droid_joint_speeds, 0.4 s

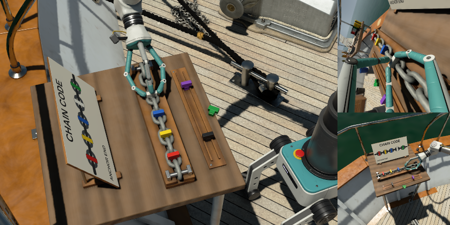R joints 87 57 -91 84 146 -58 100, 634 -164 873, 6 86 -50, -7 -50 -87, 29, tips 0 -18 195, 21 -4 197, -23 -3 197. Torso joints 285. Base. Camera 882 697 1928, -20 -58 -79, -94 35 -1

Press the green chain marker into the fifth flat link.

[0.03, 0.02, 0.01, 0.03, -0.01, -0.01, 0.05, 0.79, 0.000, -0.011, 0.006, 0.013, 0.026, 0.004, -0.011, 0.026, 0.004, 0.001, 0.001, 0.000, 0.000]
